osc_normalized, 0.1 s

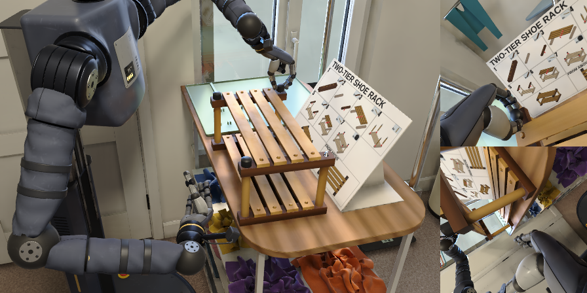R 291 -100 128, -30 77 56, 24 63 -74, 96, tips 15 -12 123, 21 106 124, 4 106 125, -13 107 122, -28 104 102. L 491 318 207, 0 0 -100, -91 -41 0, 19, tips 15 -30 124, 24 -64 125, 6 -65 125, -10 -43 55, -22 -42 51. Base. Camera 461 -967 806, -11 83 -55, 99 12 -1

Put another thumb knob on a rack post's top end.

[0.000, 0.000, 0.000, 0.000, 0.000, 0.000, -1.00, 0.000, 0.000, 0.000, 0.000, 0.000, 0.000, 0.000, 0.000, 0.000, 0.000, 0.000, 0.000, 0.000, 0.000, 0.000, -0.005, 0.001, -0.001, 0.002, 0.004, -0.246, 0.91, 0.000, 0.000, 0.000, 0.000, 0.000, 0.000, 0.000, 0.000, 0.000, 0.000, 0.000, 0.000, 0.000, 0.000, 0.000, 0.000, 0.000, 0.000]
